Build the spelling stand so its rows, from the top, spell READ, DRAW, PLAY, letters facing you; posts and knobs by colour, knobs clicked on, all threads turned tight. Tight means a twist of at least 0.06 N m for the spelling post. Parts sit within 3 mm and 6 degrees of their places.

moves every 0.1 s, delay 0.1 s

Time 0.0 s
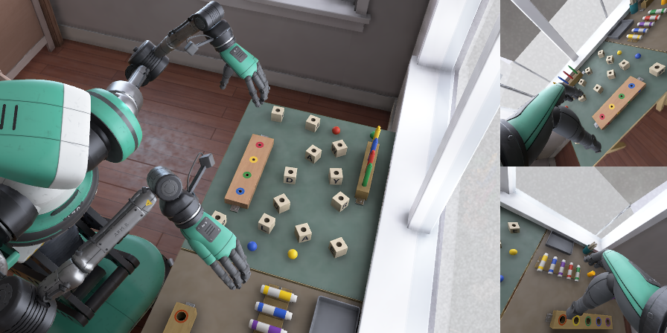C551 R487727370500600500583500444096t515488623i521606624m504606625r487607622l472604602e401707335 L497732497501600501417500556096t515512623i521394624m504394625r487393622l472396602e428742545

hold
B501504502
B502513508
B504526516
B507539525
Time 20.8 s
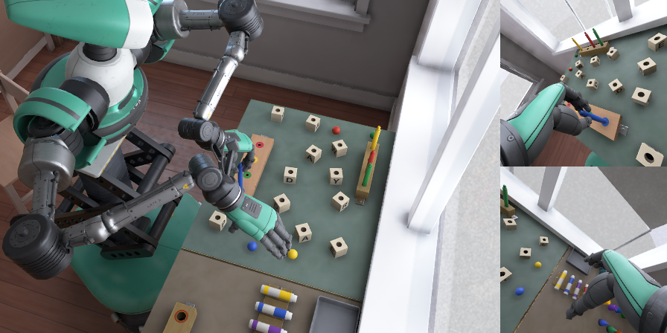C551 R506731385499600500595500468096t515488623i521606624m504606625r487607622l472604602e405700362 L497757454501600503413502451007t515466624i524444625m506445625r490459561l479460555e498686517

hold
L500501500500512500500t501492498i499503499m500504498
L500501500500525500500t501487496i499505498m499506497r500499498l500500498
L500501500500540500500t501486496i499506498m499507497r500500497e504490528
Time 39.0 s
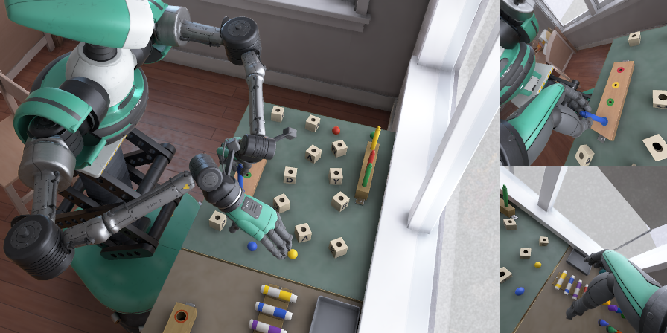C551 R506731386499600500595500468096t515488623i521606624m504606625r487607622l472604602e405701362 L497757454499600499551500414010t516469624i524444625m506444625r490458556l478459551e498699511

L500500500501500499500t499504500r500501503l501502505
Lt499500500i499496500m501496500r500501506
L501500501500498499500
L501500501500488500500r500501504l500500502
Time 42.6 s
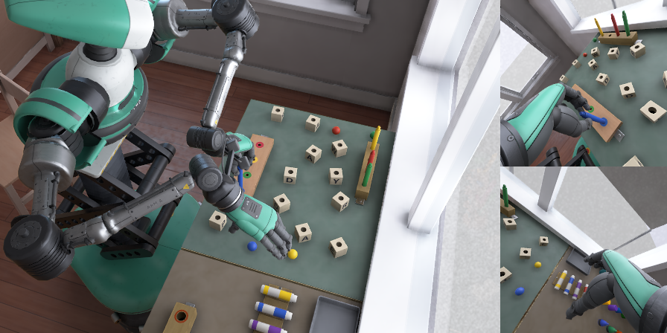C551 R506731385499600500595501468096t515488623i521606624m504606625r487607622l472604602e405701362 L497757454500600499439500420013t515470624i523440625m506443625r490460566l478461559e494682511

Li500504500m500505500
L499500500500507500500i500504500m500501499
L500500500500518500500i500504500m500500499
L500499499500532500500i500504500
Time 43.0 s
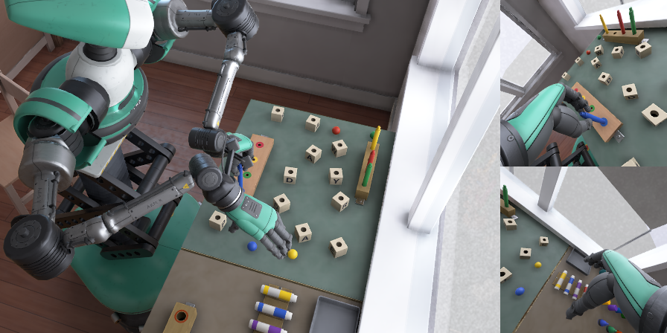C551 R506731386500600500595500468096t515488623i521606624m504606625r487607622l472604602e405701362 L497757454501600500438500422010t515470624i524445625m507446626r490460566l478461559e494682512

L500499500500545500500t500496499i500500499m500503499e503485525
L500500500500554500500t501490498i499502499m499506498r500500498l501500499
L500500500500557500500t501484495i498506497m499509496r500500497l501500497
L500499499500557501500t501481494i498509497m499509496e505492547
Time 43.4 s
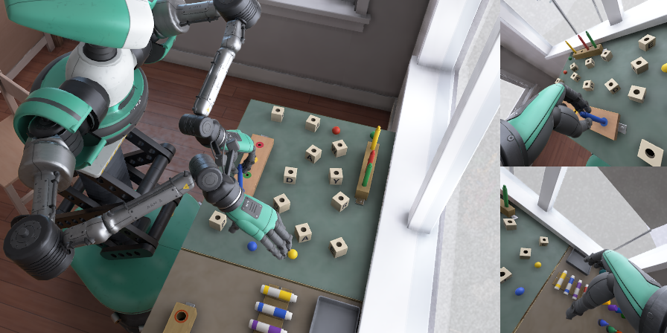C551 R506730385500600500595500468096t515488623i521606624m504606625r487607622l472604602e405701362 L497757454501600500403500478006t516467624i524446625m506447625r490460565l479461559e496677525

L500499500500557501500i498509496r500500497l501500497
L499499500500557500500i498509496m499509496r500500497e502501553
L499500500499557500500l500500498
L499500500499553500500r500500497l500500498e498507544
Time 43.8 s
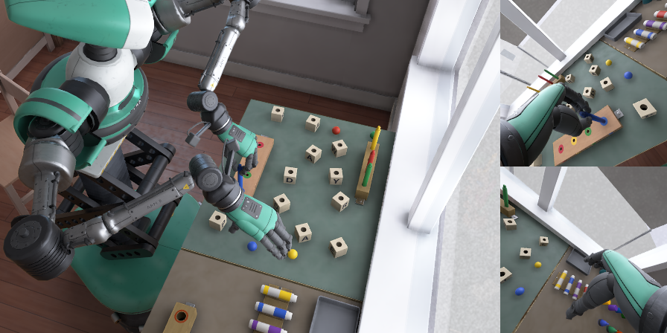C551 R506731385499600500595500468096t515488623i521606624m504606625r487607622l472604602e405701362 L497757454500600500411500546004t516466624i523447625m506448625r490460561l479461556e498676540

L500500501500548501500e495500532
L500500500500544501500t500483494i498510496r500499497l500499498e494494519
L500499500500539501500
L500499500499533500500
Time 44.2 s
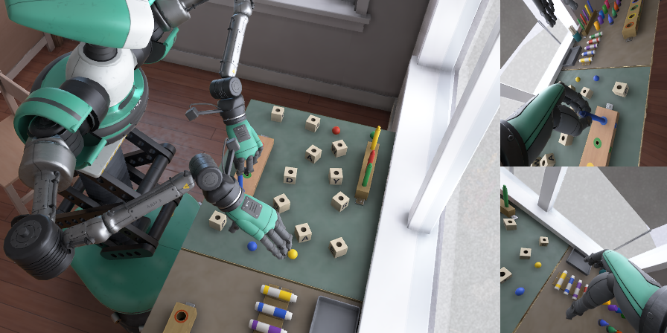C551 R506731386499600500595501468096t515488623i521606624m504606625r487607622l472604602e405701362 L497758454500600501461500592003t516465624i524446625m505449625r491460559l479461553e496676554

L500499500499522500500t499484494r499499499l500499499
hold
hold
Lt499484494m501507496r500499499l500499499
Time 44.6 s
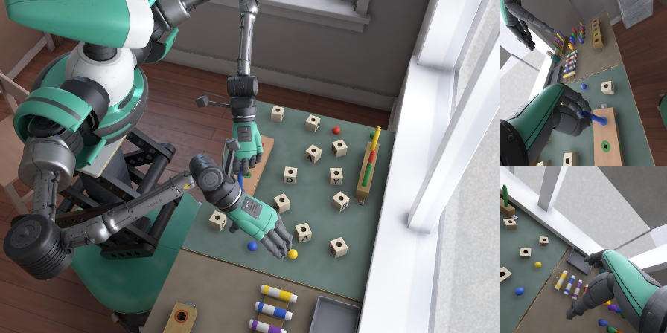C551 R506731386499600500595501468096t515488623i521606624m504606625r487607622l472604602e405701362 L497758454500600500493501600003t516465624i524446625m505450625r490458557l478459552e497679556

L500499500
hold
L499499500500501500500
L499499500500509500500t497488496i498508497m500505497r500499499
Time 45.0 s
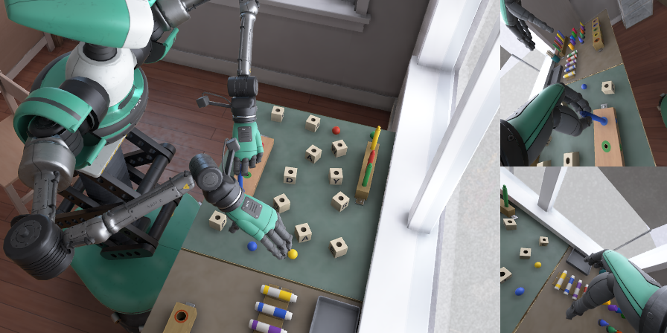C551 R506731386499600500595500468096t515488623i521606624m504606625r487607622l472604602e405701363 L497758454500600500492500600003t516465624i524446625m506449625r490458556l478458551e497679556

L499499500500519500500
L498499500500531500500t496489496e510537504
L498500500500541501500
L498500501500548501500t496488496
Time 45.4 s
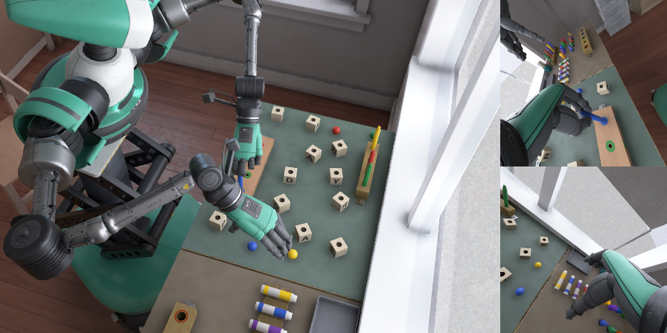C551 R506731386499600500595500468096t515488623i521606624m504606625r487607622l472604602e405701362 L497758454501600500523500597004t516466624i524446625m507449625r490457555l478458551e500692557

L498500501500550500500t497486495i497509496m499506497
L498500501500550500500t498484494i497510496m499508496e508520465
L499499501500549500500t499483494
L499499501500542500500t499482494i497511496m499509496e503506463
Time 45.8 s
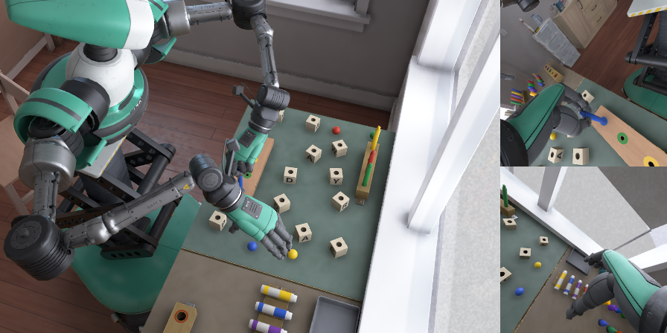C551 R506731385499600500595500468096t515488623i521606624m504606625r487607622l472604602e405701362 L497758454500600500579500561003t515466624i524446625m506449625r490457555l478458551e504702545

L499499501500533500500t499484494m500508496
L499499501501520500500t498487496i498509497m500506498
Lm500506497
Lt497484495i497511496
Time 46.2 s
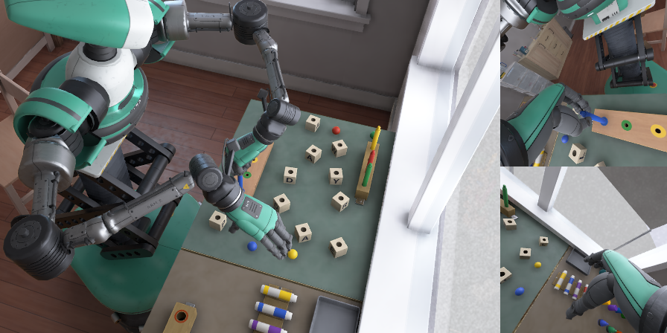C551 R506731385499600500595500468096t515488623i521606624m504606625r487607622l472604602e405701362 L497758454500600500597500525003t516466624i524446626m506450625r490457555l478458551e504703536

L500500502500500499500t497481493i497511495m500506496
hold
Lm500507496
L500499502500504500500t497481493i496512495
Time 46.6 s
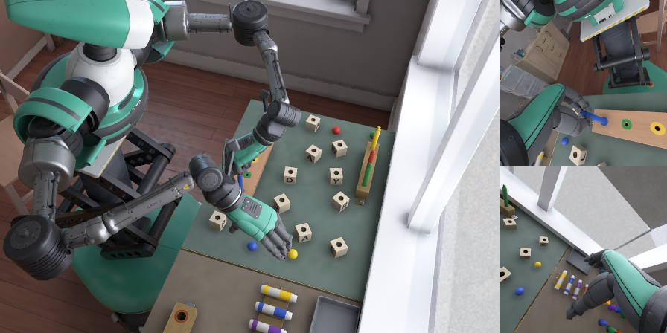C551 R506731385499600500595501468096t515488623i521606624m504606625r487607622l472604602e405701362 L497758454500600500597500525003t516466624i525446625m507450625r490457555l478458551e504703536

L500499502500513500500
L500500502501525499500e498499477
L500500502501537499500
L500500502501545499500e493497463
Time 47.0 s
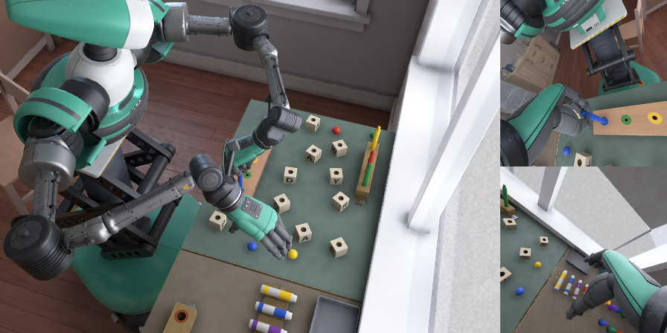C551 R506731385499600500595500468096t515488623i521606624m504606625r487607622l472604602e405701362 L497758454500600500600500494002t514465624i524446626m507451625r490457555l478458551e503703528

L500500503500548499500t499481493i496514494m499505497
L501499503500549499500t501480493i496516494m499505498e491494467
L501499502501549499500e490487470
L501499502501546499500t504480493i497517493m500502499e490482475
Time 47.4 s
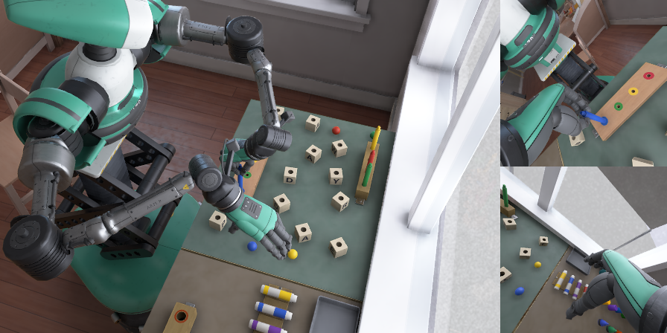C551 R506731385499600500595500468096t515488623i521606624m504606625r487607622l472604602e405701362 L496758454500600499579500439000t512465624i523445626m506454623r490457555l478458551e500702517

L501499502501538499500
L502499502500527500500
L501499502500514500500i495517492m500499500
hold
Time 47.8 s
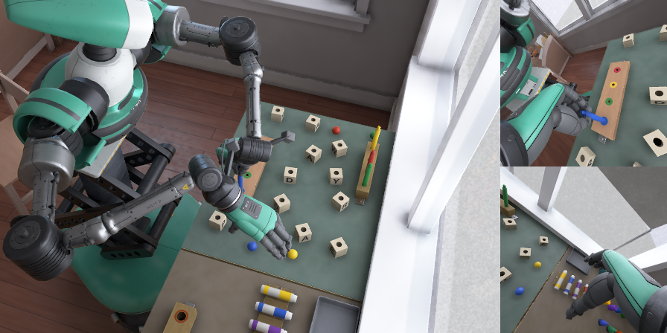C551 R506731385500600500595500468096t515488623i521606624m504606625r487607622l472604602e405701362 L496758454500600500542500409000t514465624i524445626m506456623r490457555l478458551e497698509

hold
Li499516493m500498501
Lt501483494i500514495
Lt500493498i500506498m500499500
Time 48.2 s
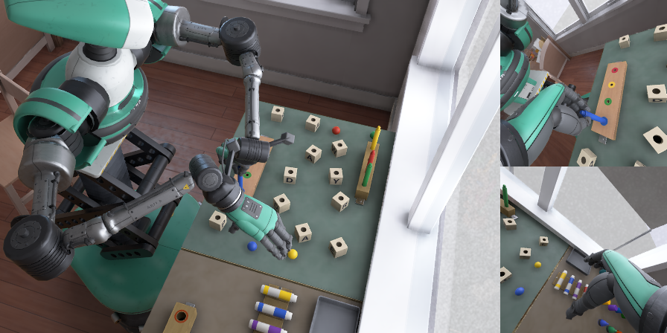C551 R506731385499600500595500468096t515488623i521606624m504606625r487607622l472604602e405701362 L496758454500600500541501409000t514464624i523444626m505456623r490457555l478458551e497698509

L501498502t500501500i498499500
Lt500501500i498499500m500499500
Lt500502500i499498500m500498500
Lt500502500i499498500m500497500
Lt500504500i499495500m500493501r500500501
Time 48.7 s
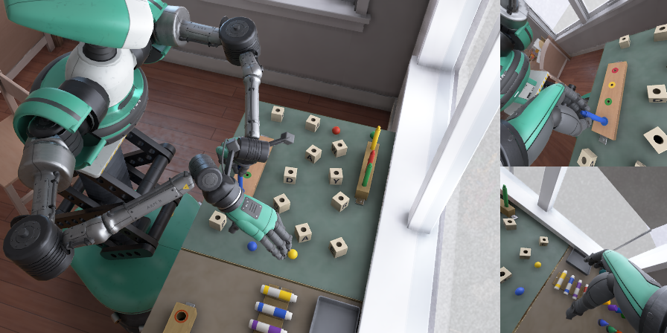C551 R506731385500600500595500468096t515488623i521606624m504606625r487607622l472604602e405701362 L496758454500600500541501409005t514468624i522441627m505455622r490457555l478458551e497698509

Lt500509500i500491499m500481502r500501502l500501501
Lt501509500i501490499m501473502r500502506l501502505
Lt501505500i502493499m501473501r500501504l500502504
Lt501500500i502497500m501490501r500501506l501502504
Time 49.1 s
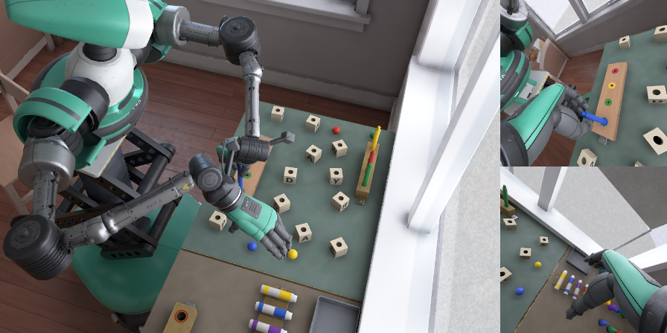C551 R506731386499600500595500468096t515488623i521606624m504606625r487607622l472604602e405701363 L497757455500600500541500409029t515476624i522432626m506433624r490459559l478460554e497698510

Lt500499500m500501501r500501505l501502503
L500494500500496499500m500506501r500501505
L502487500500491499500t500502500i500498500m500501501r500500502l500500502e500492503
L510480502500480499500t500508500i500492499m500493500r500500501e502491506
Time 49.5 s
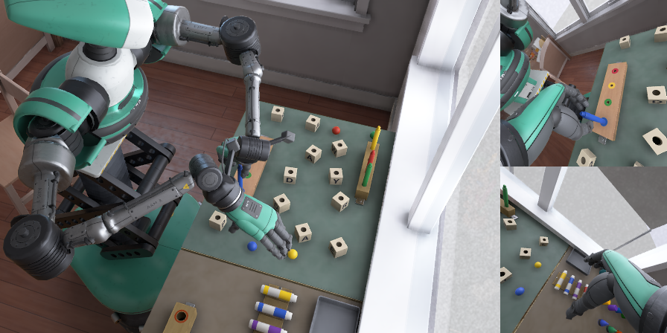C551 R506731385499600500595500468096t515488623i521606624m504606625r487607622l472604602e405701362 L497756454501600500544500410031t515476624i523430626m506430625r490460565l479462558e497696510

L521477504501468498500i500493500e503493509
L533481507502456498500m500495500l500499501e505498513
L540488508503448498500e505501515
L542495509504443498500e506505518
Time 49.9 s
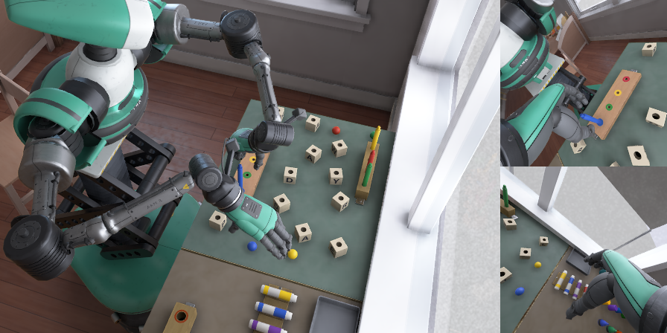C551 R506731385500600500595500468096t515488623i521606624m504606625r487607622l472604602e405701362 L507748456502600503581500441045t515483624i523423626m506423625r490460566l479461559e499695515

L540498508504441498500e507504521
L538500508504441499500e508505525
L537500508504441500500e507504531
L536500507504441501500e506502535
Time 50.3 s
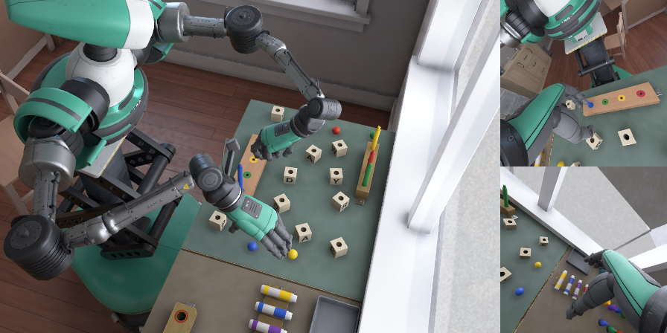C551 R506731385500600500595500468096t515488623i521606624m504606625r487607622l472604602e405701362 L522748460498599510598500520046t515483624i523423626m506423625r490460566l478461559e502697524

L535500507503441502500e505499540
L534500508502441503500e504497544
L534499508502441503500e500494547
L534500509501441503500e498492546
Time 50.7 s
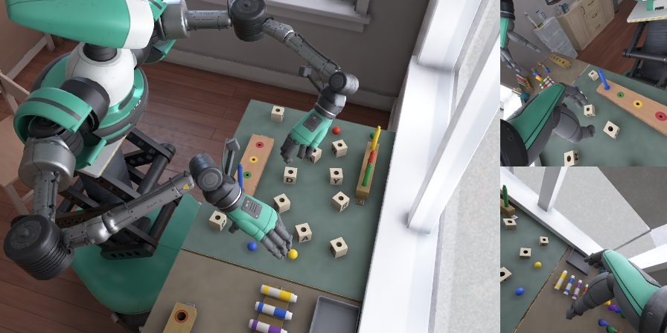C551 R506731385500600500595500468096t515488623i521606624m504606625r487607622l472604602e405701362 L536748463486599509552500586046t515483624i523423626m506423625r490460566l478461559e503696540

L534501509500441503500e495489543
L534504509500441503500e492485537
L533508509499441503500e491479527
L530513508498444503500
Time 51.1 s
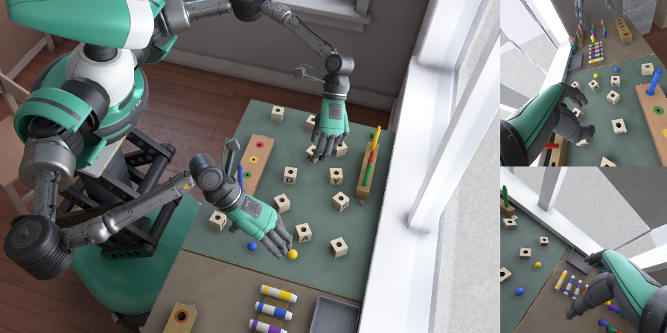C551 R506730386500600500595500468096t515488623i521606624m504606625r487607622l472604602e405701362 L550749466478597495472499596046t515483624i523423626m506423625r490460566l478461559e501690554

L527517507497448502500
L522520505498454501500e492467488
L515520504498464500500e492464475
L509519503499471500500e493469469
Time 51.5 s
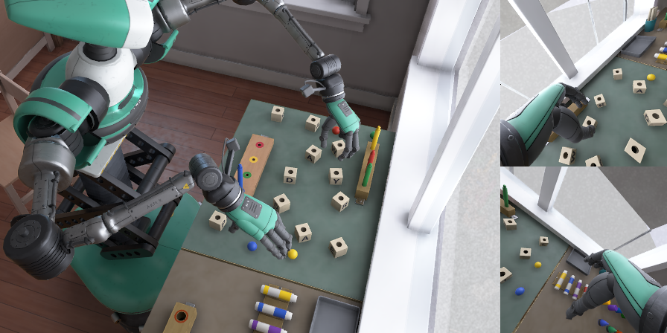C551 R506731386499600500595500468096t515488623i521606624m504606625r487607622l472604602e405701362 L561756467484596477417499555046t515483624i523423626m506423625r490460566l478461559e498679551

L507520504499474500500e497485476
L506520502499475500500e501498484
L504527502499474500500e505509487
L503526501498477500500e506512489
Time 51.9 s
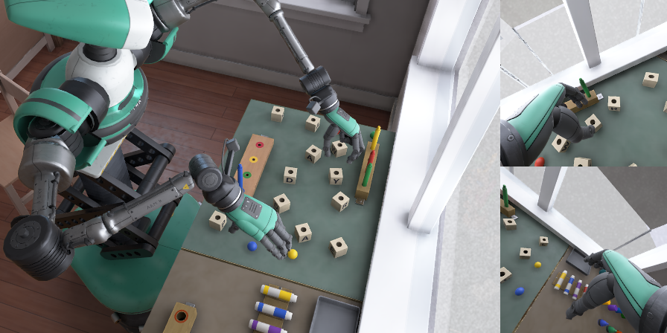C551 R506731386499600500595500468096t515488623i521606624m504606625r487607622l472604602e405701362 L564764468493596471403499522046t515483624i523423626m506423625r490460566l478461559e498677544

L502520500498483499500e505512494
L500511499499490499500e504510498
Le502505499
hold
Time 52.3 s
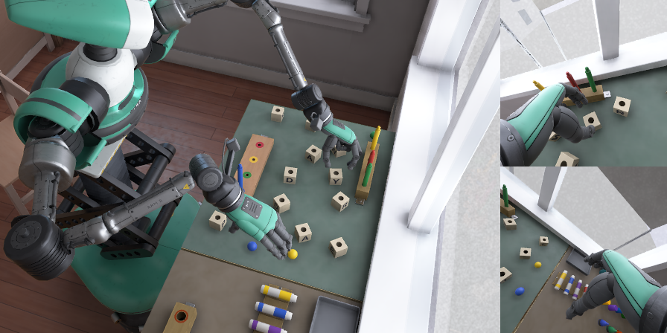C551 R506731385499600500595501468096t515488623i521606624m504606625r487607622l472604602e405701362 L566771468500595469400501501046t515483624i523423626m506423625r490460566l478461559e499681542

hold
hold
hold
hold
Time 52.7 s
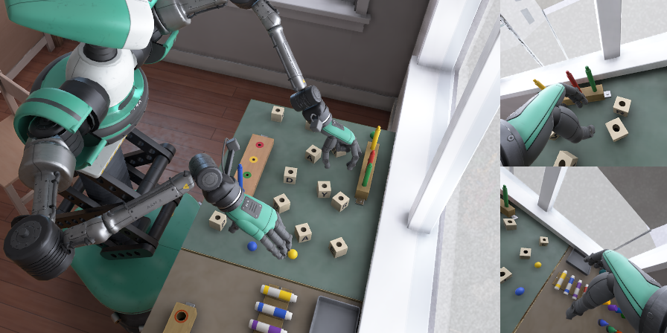C551 R506731386500600500595500468096t515488623i521606624m504606625r487607622l472604602e405701362 L565771468500595469400501501046t515483624i523423626m506423625r490460566l478461559e499680542

hold
L498499497501508500500e502506507
L496498493503516500500e502511513
L494497491505525500500e504516514
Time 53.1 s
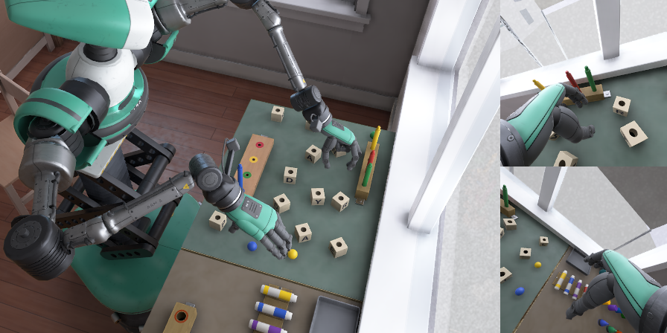C551 R506731385500600500595500468096t515488623i521606624m504606625r487607622l472604602e405701362 L565771467498595470400500508046t515483624i523423626m506423625r490460566l478461559e500682545

L493498490506532499500e505522515
L494498489506536497500e505531518
L494500490506537496500e506539515
L494499491506538495500e504537509
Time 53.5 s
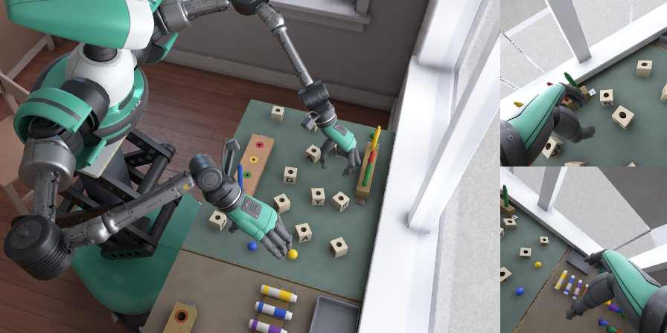C551 R506731385499600500595501468096t515488623i521606624m504606625r487607622l472604602e405701362 L562770464490598481413500549046t515483624i523423626m506423625r490460566l478461559e502694550

L492500492506539494500
L492499491505540493500
L492500490504540493500
L491500489503539493500
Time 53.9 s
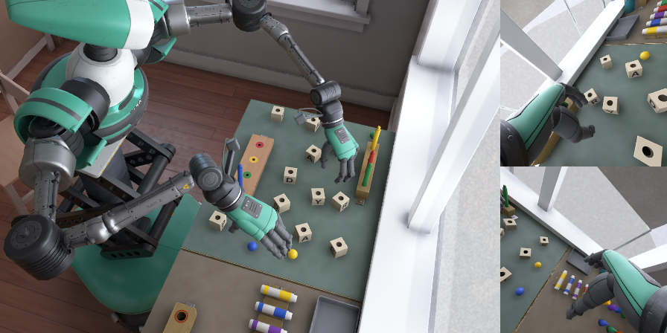C551 R506730386500600500595500468096t515488623i521606624m504606625r487607622l472604602e405701362 L559770461491599495450500587046t515483624i523423626m506423625r490460566l478461559e503706549

L491500489502537493500e501513480
L492500491501529494500
L494499493501520495500
L496500496500511497500
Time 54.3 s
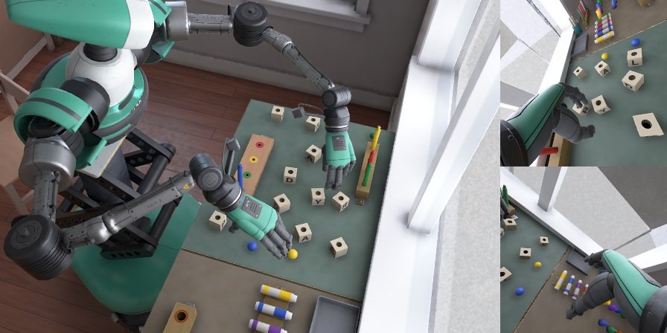C551 R506731385500600500595500468096t515488623i521606624m504606625r487607622l472604602e405701362 L556771457498600500494500600046t515483624i523423626m506423625r490460566l478461559e504710542

hold
hold
hold
L497498496500499505500
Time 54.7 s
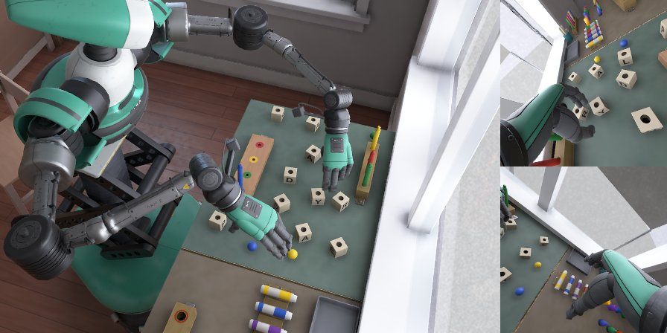C551 R506731386499600500595500468096t515488623i521606624m504606625r487607622l472604602e405701362 L556771456500600500500500600046t515483624i523423626m506423625r490460566l478461559e504710541

L495496492501499510500
L493498487501498517500
L493501486500498521500
L494504488499498518500
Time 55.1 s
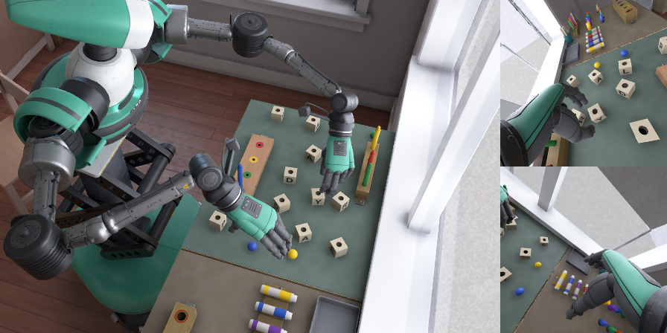C551 R506731386499600500595500468096t515488623i521606624m504606625r487607622l472604602e405701362 L553770452479598500498499600046t515483624i523423626m506423625r490460566l478461559e503713529

L496505493499499511500
L498503498500499505500
hold
hold
